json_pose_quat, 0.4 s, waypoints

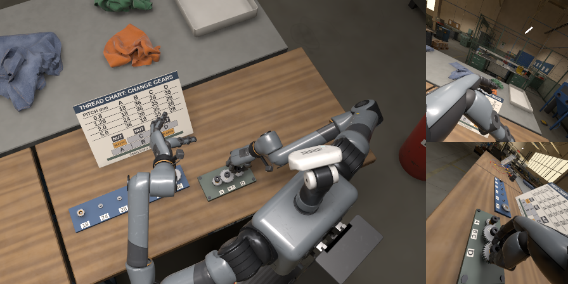R 376 -109 930, -3 0 -100, 68 73 -2, 15, tips 16 31 124, 25 63 124, 6 63 124, -13 42 56. L 485 83 1364, 15 -88 -46, -99 -15 -4, 96, tips 17 13 122, 29 -106 123, 6 -107 125, -18 -107 121. Base. Camera -66 464 2581, 32 -31 -89, -69 -72 0
{"right": {"position": [0.376, -0.109, 0.930], "rotation": [0.012, -0.364, -0.931, 0.005], "gripper": 0.015, "thumb": [0.016, 0.031, 0.124], "index": [0.025, 0.063, 0.124], "middle": [0.006, 0.063, 0.124], "ring": [-0.013, 0.042, 0.056]}, "left": {"position": [0.485, 0.083, 1.364], "rotation": [0.326, 0.638, -0.566, 0.407], "gripper": 0.096, "thumb": [0.017, 0.013, 0.122], "index": [0.029, -0.106, 0.123], "middle": [0.006, -0.107, 0.125], "ring": [-0.018, -0.107, 0.121]}, "base": [0.000, 0.000, 0.000]}

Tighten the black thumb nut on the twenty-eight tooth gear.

{"right": {"position": [0.379, -0.109, 0.930], "rotation": [0.004, -0.718, -0.696, 0.003], "gripper": 0.001, "thumb": [0.018, 0.044, 0.120], "index": [0.024, 0.055, 0.122], "middle": [0.006, 0.060, 0.123], "ring": [-0.013, 0.042, 0.057]}, "left": {"position": [0.485, 0.085, 1.363], "rotation": [0.326, 0.638, -0.566, 0.408]}, "base": [0.000, 0.000, -0.001]}
